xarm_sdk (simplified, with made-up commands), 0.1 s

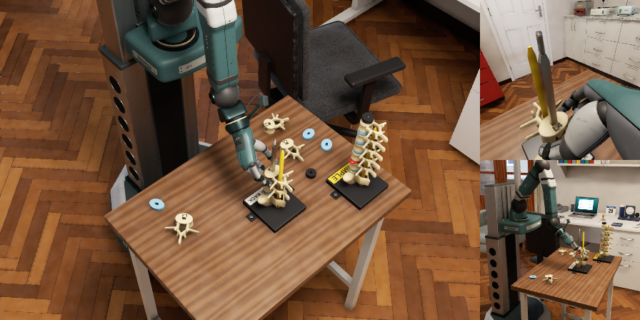R 527 -59 898, 53 43 -73, 55 -83 -9, 35, tips 14 13 124, 15 81 125, 6 44 74. Base. Camera 1213 -777 2183, -47 42 -78, 66 75 0
arm.set_servo_cartesian([527.4, -59.3, 898.0, -173.0, -42.5, 28.9])
arm.set_gripper_position(308)
arm.move_thumb(14.5, 12.6, 124.0)
arm.move_index(14.9, 81.1, 125.5)
arm.move_middle(6.3, 43.6, 73.8)
base.move(0.0, 0.0, 0.0)

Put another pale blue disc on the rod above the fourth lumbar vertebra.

arm.set_servo_cartesian([524.3, -62.9, 906.1, -172.8, -42.9, 28.2])
arm.move_thumb(14.6, 12.7, 124.0)
arm.move_index(14.9, 81.5, 125.5)
arm.move_middle(6.3, 43.6, 73.9)
